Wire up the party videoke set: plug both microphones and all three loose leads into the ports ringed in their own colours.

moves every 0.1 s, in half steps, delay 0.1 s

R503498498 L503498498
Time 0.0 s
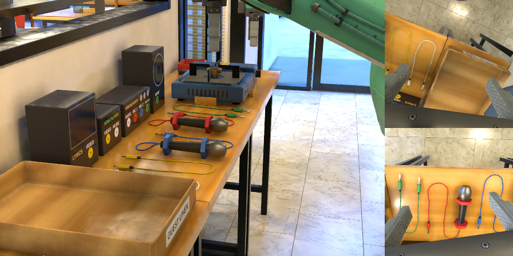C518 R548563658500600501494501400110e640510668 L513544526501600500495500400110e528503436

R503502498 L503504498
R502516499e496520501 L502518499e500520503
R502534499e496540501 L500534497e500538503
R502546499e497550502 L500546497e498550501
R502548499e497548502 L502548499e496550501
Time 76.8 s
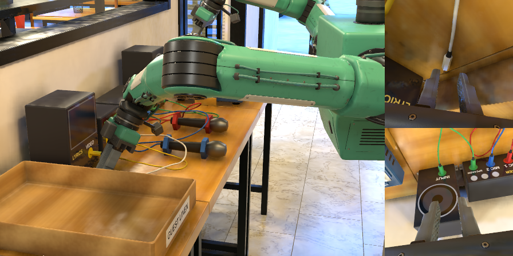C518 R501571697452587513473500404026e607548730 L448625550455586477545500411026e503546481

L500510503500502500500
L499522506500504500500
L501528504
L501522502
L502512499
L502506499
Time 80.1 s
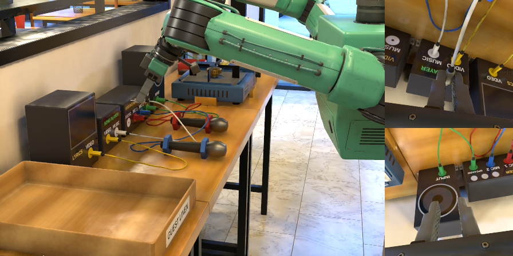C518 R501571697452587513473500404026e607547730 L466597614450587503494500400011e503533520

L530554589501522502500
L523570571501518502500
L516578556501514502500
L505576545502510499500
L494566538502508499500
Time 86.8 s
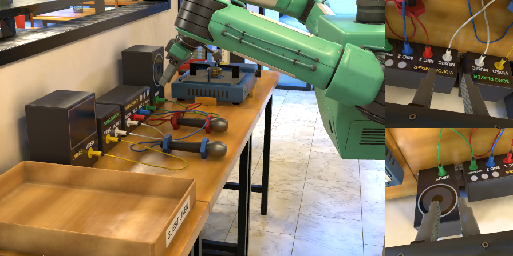C518 R501571697452587513473500404026e607547730 L481590636451586513474500403036e508531537

hold
hold
hold
hold
hold
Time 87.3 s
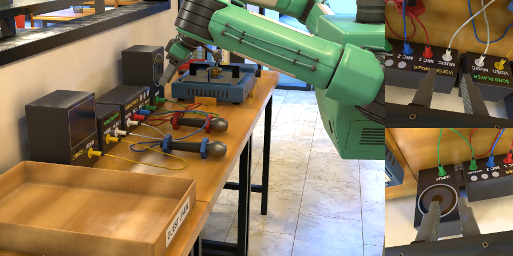C518 R501571697452587513473500404026e607547730 L481590636451586513474500403036e508531537

done
